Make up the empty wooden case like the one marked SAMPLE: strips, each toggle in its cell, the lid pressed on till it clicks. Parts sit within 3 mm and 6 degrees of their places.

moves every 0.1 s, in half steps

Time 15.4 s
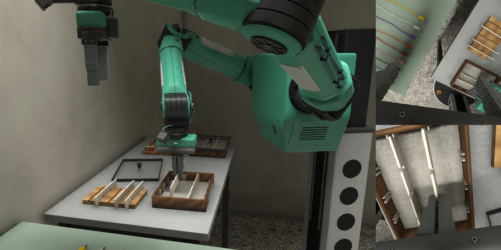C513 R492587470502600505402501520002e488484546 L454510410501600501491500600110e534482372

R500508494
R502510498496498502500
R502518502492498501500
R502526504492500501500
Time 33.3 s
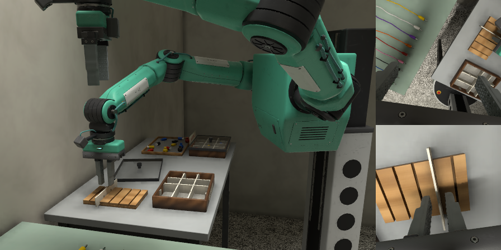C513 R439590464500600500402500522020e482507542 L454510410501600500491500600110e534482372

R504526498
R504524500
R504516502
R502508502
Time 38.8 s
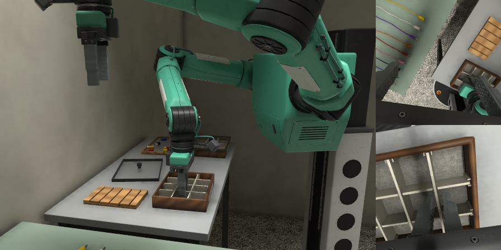C513 R496594457500600500480500402014e483503542 L454510410501600501491500600110e534482372

R500468504
R499470520500506500500
R499478540500516500515
R497484570500530500500
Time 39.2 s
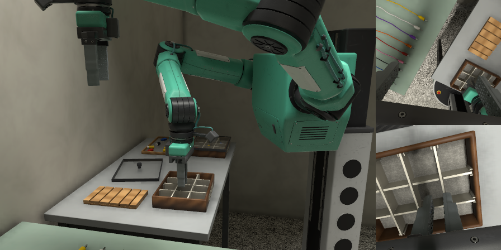C513 R496588461500600500475500403024e483498546 L454510410501600501491499600110e534482372

R495486594500540500500
R494490612500548498500e495466600
R493492622500554498500e502462606
R492494628500556500500
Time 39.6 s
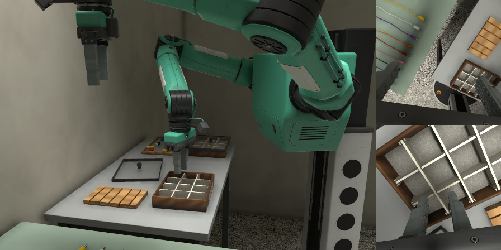C513 R494586483501600500444500417029e482491566 L454510410501600501491500600110e534482372

R492494628500556500500
R492496628502556500500
R492498628502556500500e527482616
R492500628500554500500e537482619
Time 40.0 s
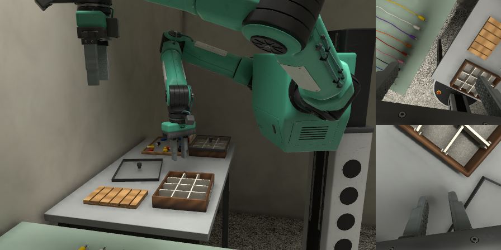C513 R492585509500600499415500447029e486486592 L454510410501600501491500600110e534482372

R492498628500554500500
R492500628502556498500
R492502628502556498500e556526631
R492502628502554500500e568542637
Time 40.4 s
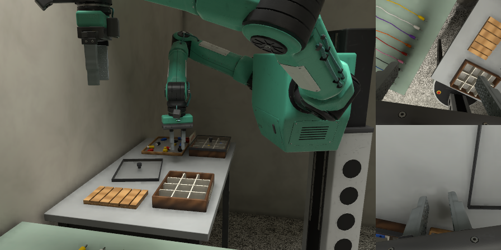C513 R490585536501600499401501485029e497487619 L454510410501600501491500600110e534482372

R492502628502554500500e578562634
R492504628502556500500e591572629
R492504630502556500500e602572616
R490504628502556500500e610566605
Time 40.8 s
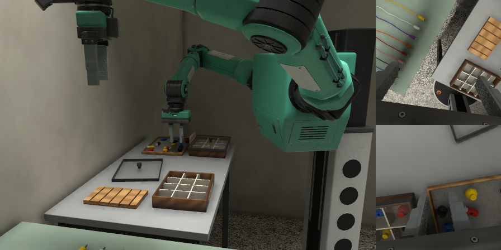C513 R488585563500600499403501525029e517501647 L454510410501600500491500600110e534482372

R490506628502556500500e610562582
R490508628502554500500
R493510626502554500500
R493510616502550500500
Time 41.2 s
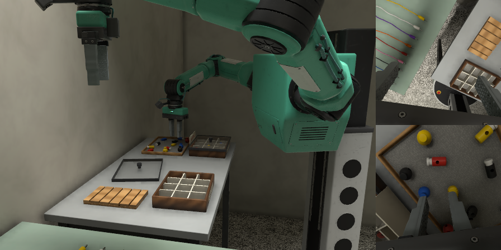C513 R486587590500600499421501561029e541513663 L454510410501600500491500600110e534482372

R495512600502542498500
R494514574502532500500
R494516550502522502500
R498510528502510502500
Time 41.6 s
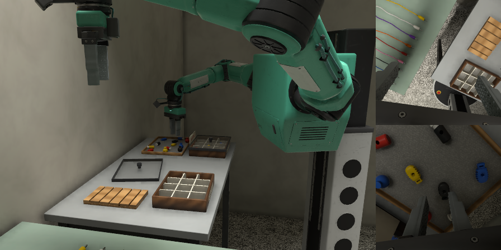C513 R485589606500600499439501579029e553519667 L454510410501600500491500600110e534482372

R499504510502504502500
hold
hold
R502500500
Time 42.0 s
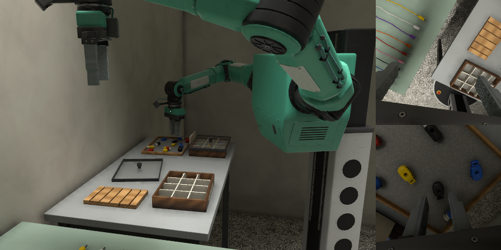C513 R485590607499600500440500580029e554519667 L454510410501600500491500600110e534482372

hold
hold
R502500498
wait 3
R502504500500490500500
